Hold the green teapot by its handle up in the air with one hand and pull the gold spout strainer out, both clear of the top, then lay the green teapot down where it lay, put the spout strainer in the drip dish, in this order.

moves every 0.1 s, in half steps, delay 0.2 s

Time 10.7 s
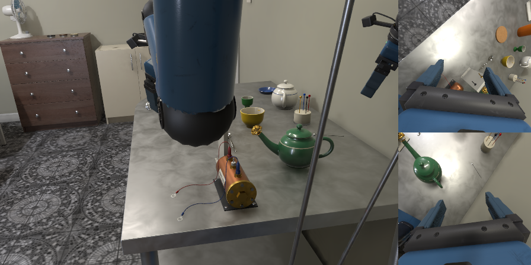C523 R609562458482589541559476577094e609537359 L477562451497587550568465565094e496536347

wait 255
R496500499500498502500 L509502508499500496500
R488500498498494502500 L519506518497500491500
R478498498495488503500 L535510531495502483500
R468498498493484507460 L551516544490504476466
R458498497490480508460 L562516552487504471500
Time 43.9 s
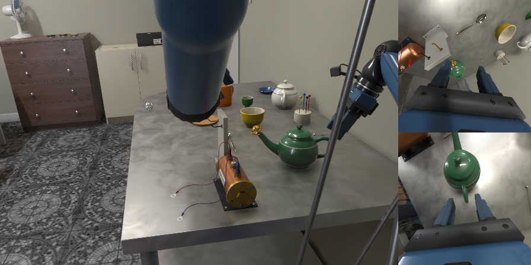C523 R585593454453588508518500598048e609568373 L514566475548586515545461581060e493545393

hold
hold
R496508499
R491520503
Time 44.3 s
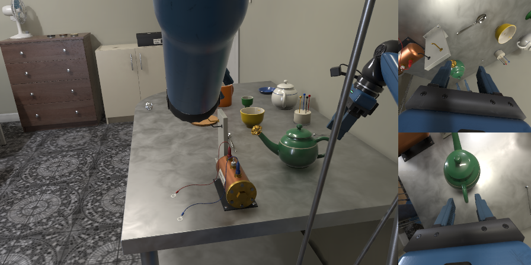C523 R585593454453588508518500598048e609568373 L514566475548586515545461581060e493545393

R485538505
R481552507502500502500
R481554505
R485548505
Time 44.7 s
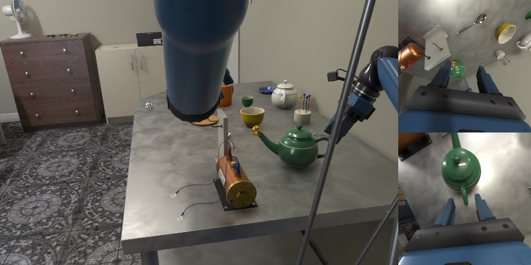C523 R582599454453588508518500598048e608568372 L514566475548586515545461581060e493545393

R489536504
R492524501500500500488
R496514499
R498508500
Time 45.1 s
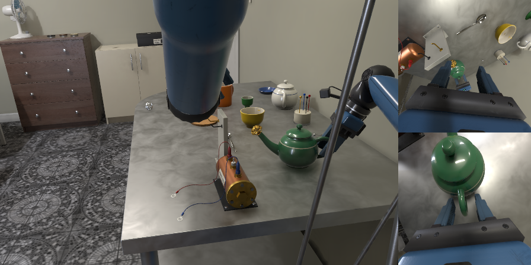C523 R580608455452587509518500598048e607569371 L514566475548586515545461581060e493545393

hold
hold
R500498500500500500464
hold
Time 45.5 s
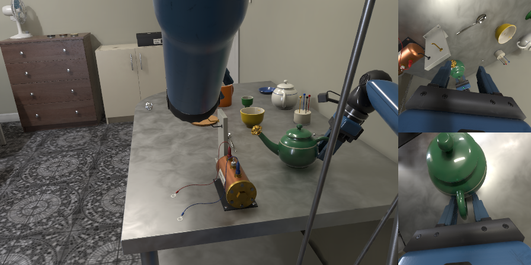C523 R579610455452587509518500598035e607569371 L514566475548586515545461581060e493545393

hold
hold
hold
hold
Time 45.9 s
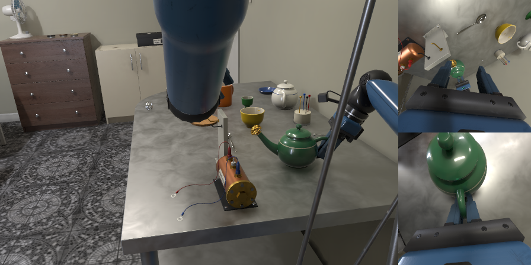C523 R579610455452587509518500598014e607569371 L514566475548586515545461581060e493545393

hold
hold
R500496500 L504498501498498498500
R500490502 L508498503493496495500
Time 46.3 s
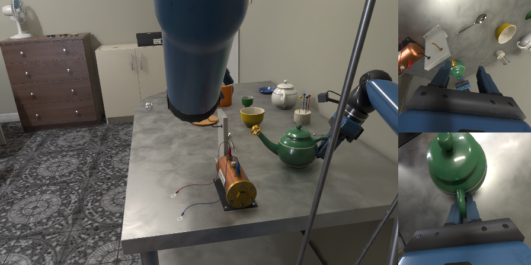C523 R579610455452587509518500598014e607569371 L514566475548586515545461581060e493545393

R500484502 L515494505488494490500
R500476502 L521490506484492485500
R500462502502500502500 L527488509479490482500
R501446504 L531486510475490481500
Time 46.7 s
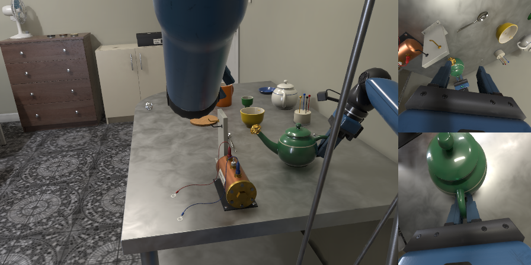C523 R579609456453588508518500598014e607569372 L517565476553584511540465585060e493542396

R502432511 L531484510475490481500
R503424519 L529484507473488483500
R504424533499498504500 L527484507473486483500
R506432544 L523484506474488485500
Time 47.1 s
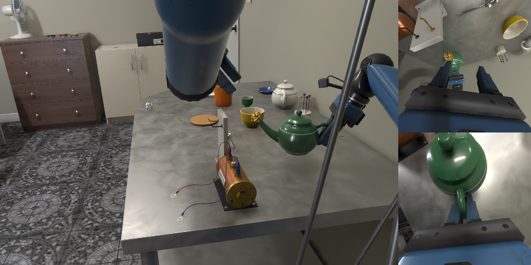C523 R579596458453588509518500598014e607567377 L523562479564577500528477593060e493534402

R507450550502498502500 L520484503476490488500
R508468548502498502500 L516486503477490490500
R506482536 L510490500483492493500
R502488521 L506492499491496494500
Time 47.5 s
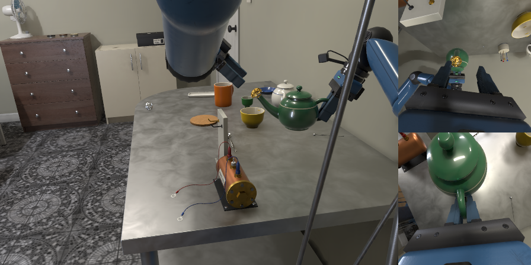C523 R581584468452588508516500599014e608560389 L528559480572569491518494598060e493526406

R501492508 L503496496496498497500
hold
hold
hold
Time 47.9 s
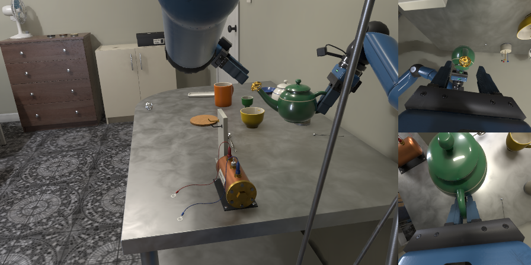C523 R581583472452587508516500599014e608558392 L529558480574566489515500599060e493525407

L500500500
hold
hold
hold
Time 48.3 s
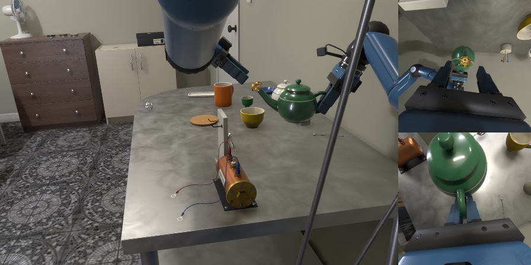C523 R581583472452587508516500599014e608559392 L529558480574566489515500599060e493525407

hold
hold
hold
hold
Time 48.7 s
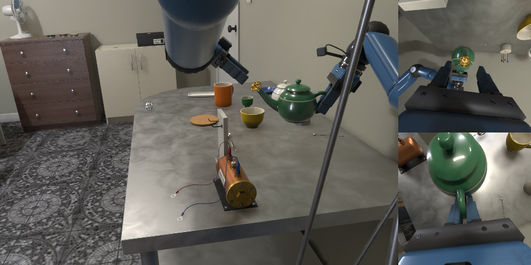C523 R581583472452587508516500599014e608559392 L529558480574566489515500599060e493525407

hold
hold
hold
hold
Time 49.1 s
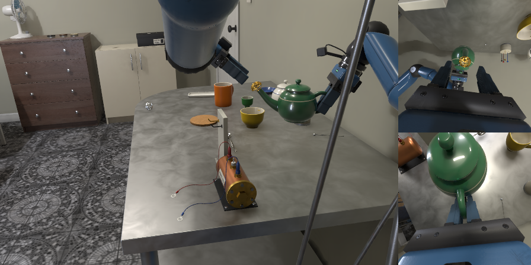C523 R581583472452587508516500599014e608559392 L529558480574566489515500599060e493525407

hold
L502500498
L511506498
L519516497
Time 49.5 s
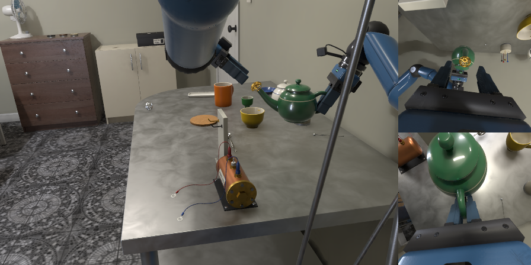C523 R581583472452587508516500599014e608559392 L529558480574566489515500599060e493525407

L531526495500502500500
L540534495
L536530494
L525522494502500502488
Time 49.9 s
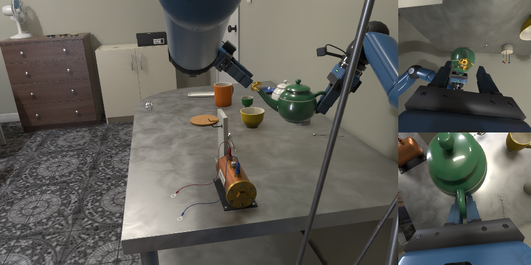C523 R581583472452587508516500599014e608559392 L535562480574566488516500599060e496526407

L515512497
L509506497500500500500
hold
hold
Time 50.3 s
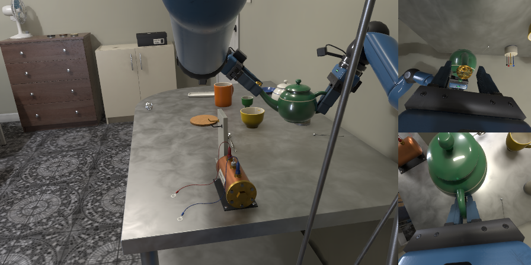C523 R581583472452587508516500599014e608559392 L540567479574567488516500599052e498528406

L500498498500500500478
hold
hold
hold
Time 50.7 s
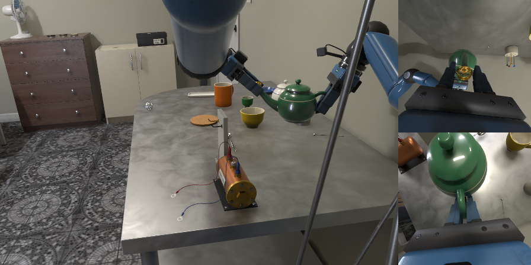C523 R581583472452587508516500599014e608559392 L540567479574567488516500599034e498528406

hold
hold
hold
hold
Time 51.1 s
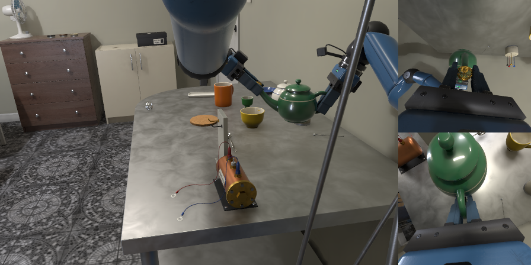C523 R581583472452587508516500599014e608559392 L540567479574567488516500599033e498528406

L500498498
hold
hold
L500498498
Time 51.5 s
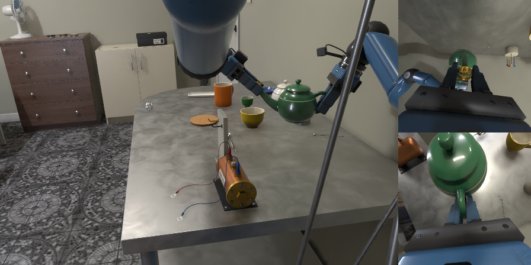C523 R581583472452587508516500599014e608559392 L540567479574567488516500599033e498528406

hold
hold
L498496498
hold
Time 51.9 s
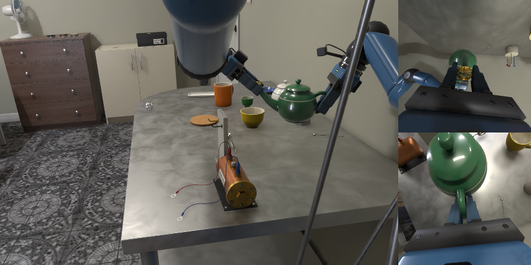C523 R581583472452587508516500599014e608559392 L540567479574567488516500599033e498528406

L494492499
L490486500
L484478501
L479474502
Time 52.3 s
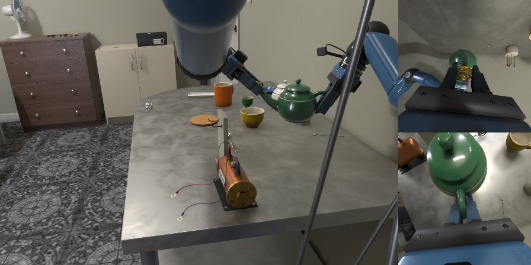C523 R581583472451587508516500599014e608559392 L539566479574566488516500599033e498528406

R502498498500500500500 L475470502
L477470502
L484478501
L490488500
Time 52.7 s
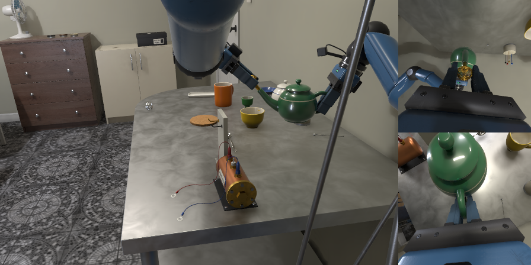C523 R581583472452587508516500599014e608558392 L535561479574567488516500599033e496526407

L496494499
hold
hold
hold
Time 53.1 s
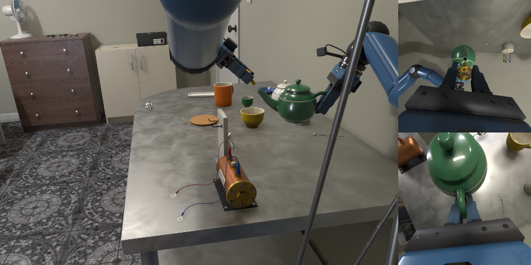C523 R581583472452587508516500599014e608558392 L533559480574566488516500599033e495525407

hold
hold
hold
hold
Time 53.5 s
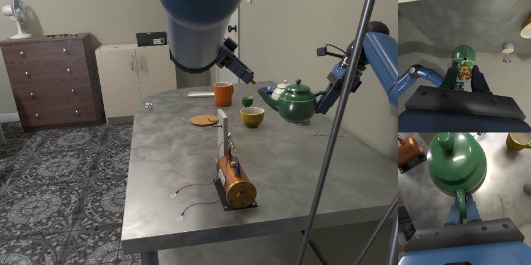C523 R581583472452587508516500599014e608558392 L533559480574567488516500599033e495525407

hold
hold
hold
hold
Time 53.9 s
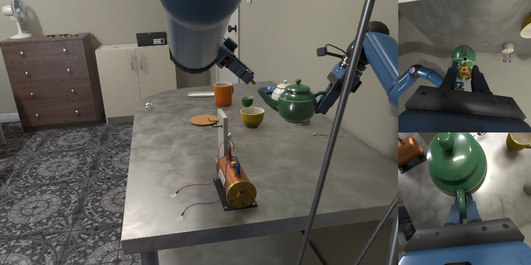C523 R581583472452587508516500599014e608558392 L533559480574567488516500599033e495525407

hold
hold
hold
hold
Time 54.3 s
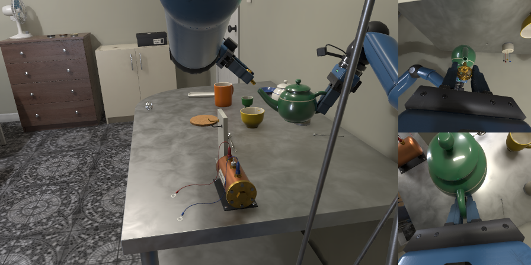C523 R581583472452587508516500599014e608558392 L533559480574567488516500599033e495525407

hold
hold
hold
hold
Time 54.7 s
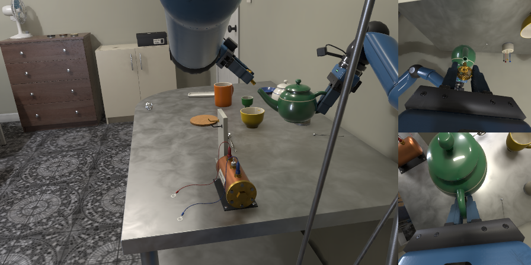C523 R581583472452587508516500599014e608558392 L533559480574567488516500599033e495525407

hold
hold
hold
hold
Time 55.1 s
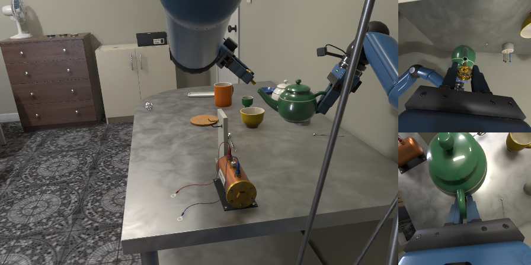C523 R581583472452587508516500599014e608558392 L533559480574567488516500599033e495525407

hold
hold
hold
hold
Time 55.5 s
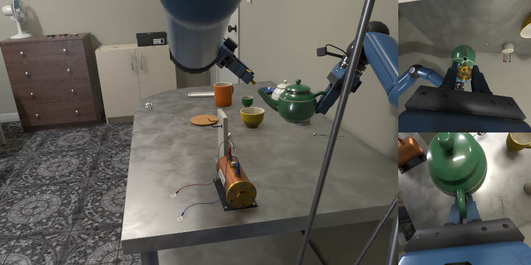C523 R581583472452587508516500599014e608558392 L533559480574567488516500599033e495525407

hold
hold
hold
hold
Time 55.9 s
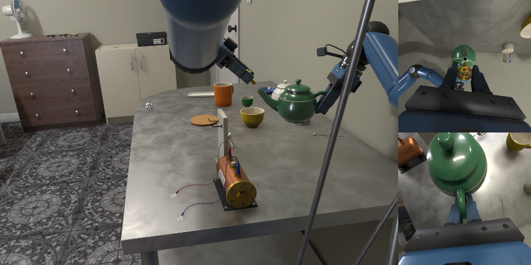C523 R581583472452587508516500599014e608558392 L533559480574567488516500599033e495525407

hold
hold
hold
hold
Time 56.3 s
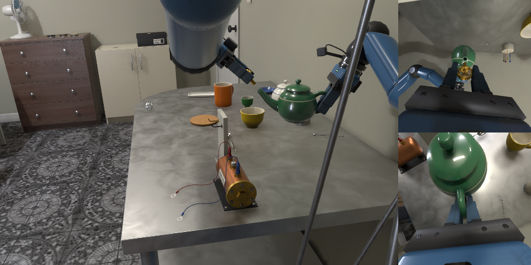C523 R581583472452587508516500599014e608558392 L533559480574567488516500599033e495525407

hold
hold
hold
R499498494 L488498500504500501500
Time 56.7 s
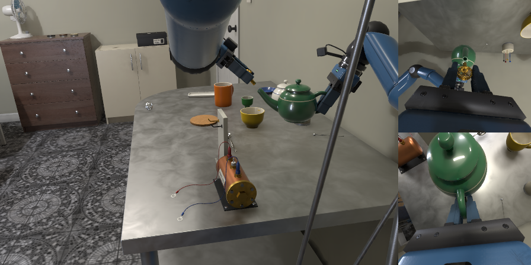C523 R581583472452587508516500599014e608558392 L533559480574567488516500599033e495525407

R498500486 L475500502510498500500
R496502475 L453502502518496501500
R494508464 L433502502524496504500
R492518456 L416504503527492509500
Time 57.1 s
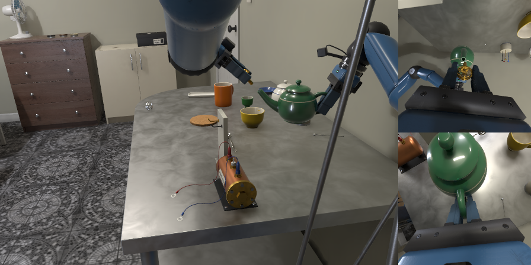C523 R581583471452587508516500599014e608559391 L530559480574567491515497599033e494527406

R492532454499502504500 L406506504528490511500
R495544459 L402508503528488513500
R496554465500502502500 L404510503527488517500
R496556475 L404510501527486519500
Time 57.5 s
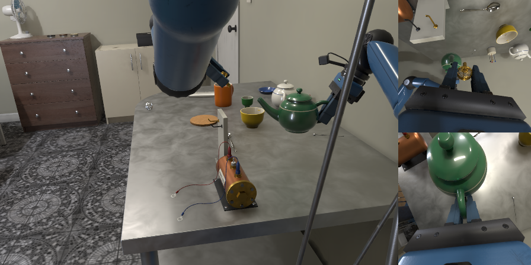C523 R580588462452587508516500599014e607564382 L513560481569571509511478597033e486536399

R498552486 L405510499525484519500
R499544492 L405510497523484518500
R499534494 L405508495523484520500
R501526494 L406508493523484520500
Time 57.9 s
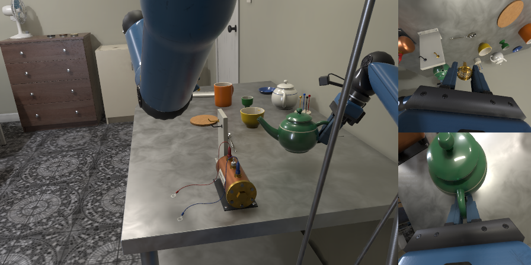C523 R579601456452587508517501599014e607568374 L491562482557576531505459591033e480543391

R500518498 L408508492523482520500
R500512500 L408506490522482522500
R500508500 L411506488521482522500
R500504498 L419506488519484520500
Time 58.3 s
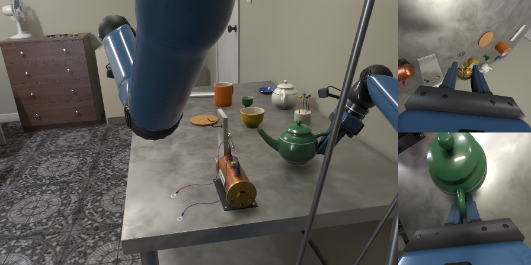C523 R579608456452587508517500599014e607569372 L467565481538576553501443582033e475551381

R500502498 L429504487517486517500
L449500491512490514500
R500502500502502500532 L471500493506494509500
hold
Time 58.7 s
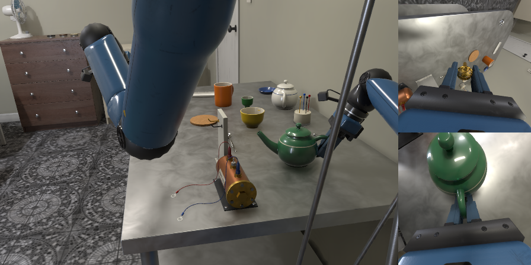C523 R579610456452587508517500599014e607569371 L450566478521572566501432573033e474555375

R500498498500500502500 L498500498
hold
L500500500
hold
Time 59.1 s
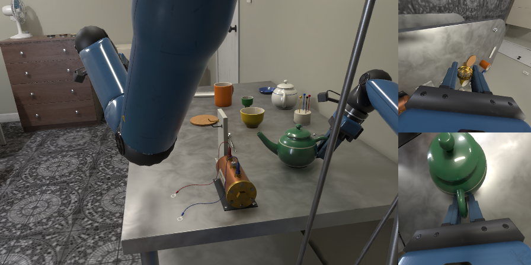C523 R579610456452587509518500598036e607569371 L448566477517571568502431572033e474556374

hold
hold
hold
hold
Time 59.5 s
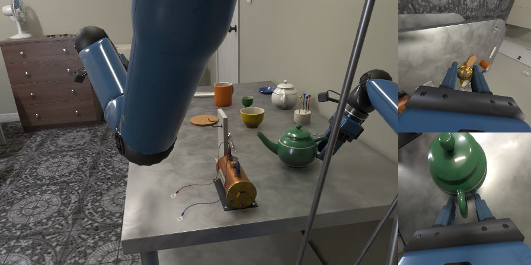C523 R579610456452587509518500598046e607569371 L448566478518571568502431572033e474556374

hold
hold
hold
hold
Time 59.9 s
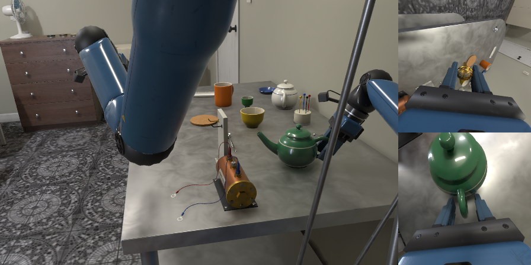C523 R579610456452587509518500598046e607569371 L448566478518571568502431572033e474556374

hold
hold
hold
hold
